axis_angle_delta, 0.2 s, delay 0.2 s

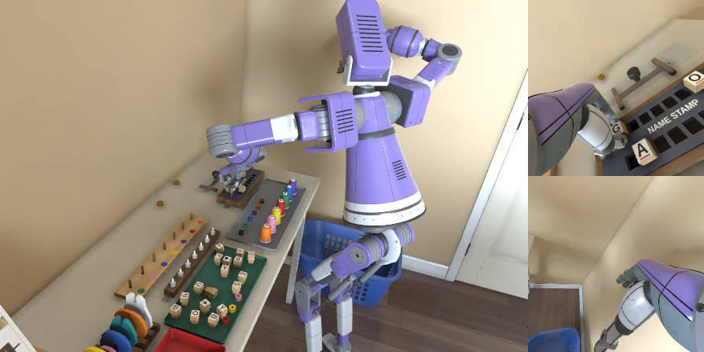R 452 -355 442, 0 0 -100, 100 0 0, 96, tips 15 -12 123, 21 106 124, 4 106 125, -13 107 122. L 423 283 43, 0 0 -100, -83 -56 0, 8, tips 16 -30 124, 16 -61 125, 6 -45 62, -10 -43 55. Base. Camera -760 1061 893, 68 -55 -48, -59 -80 8

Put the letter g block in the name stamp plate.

left position: 0.0 0.0 0.0; gripper: 1.2; thumb: 0.0 0.2 0.0; index: 0.0 -0.3 0.0; middle: 0.0 0.0 0.0; ring: 0.0 0.0 0.0
base: 0.0 0.0 0.0
